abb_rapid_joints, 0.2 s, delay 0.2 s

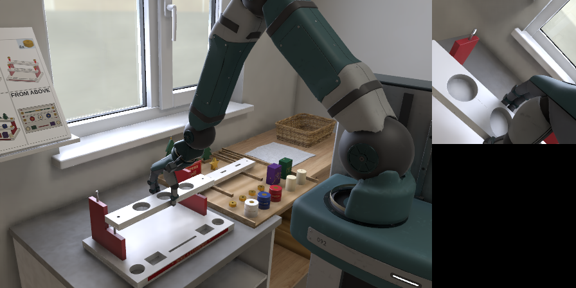R joints 90 38 121 -16 -1, 77 -516 942, -1 0 -100, 1 -100 0, 52, tips 15 13 124, 21 80 126, 5 80 125. Torso joints 740. Base. Camera 672 187 1439, -70 -62 -35, -67 74 3
MoveAbsJ [89.8,38.0,120.9,-16.1,-0.8], vmax, fine, tool0;
g_MoveTo 52.2;
Set_thumb [15.5,13.0,124.3];
Set_index [21.4,80.0,125.6];
Set_middle [4.6,80.4,125.4];
Set_torso [739.8];
Set_base [0.0,0.0,0.0];

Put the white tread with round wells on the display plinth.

MoveAbsJ [89.8,40.8,116.4,-14.6,-0.8], vmax, fine, tool0;
g_MoveTo 37.5;
Set_thumb [17.5,37.0,120.4];
Set_index [20.7,64.7,123.5];
Set_middle [4.0,70.8,123.4];
